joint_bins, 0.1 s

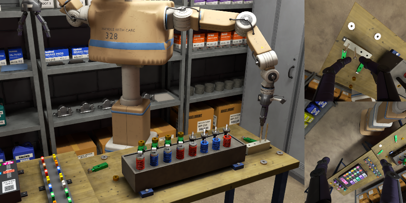R joints -12 146 31 111 -71 53 53, 311 -354 1363, 0 0 -100, 0 100 0, 126, tips 0 -74 146, 0 74 147. L joints 63 93 -118 69 -37 18 -120, 109 701 957, 0 0 -100, 97 -26 0, 18, tips 0 17 146, 0 -17 147. Torso joints 704. Base. Camera 1574 528 1582, -91 -23 -35, -25 97 0

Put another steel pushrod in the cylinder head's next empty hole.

128 128 128 128 128 128 128 255 128 128 128 128 128 128 125 125 125 125 135 130 131 37 128 128 128 128 128 128 128 128 128 128
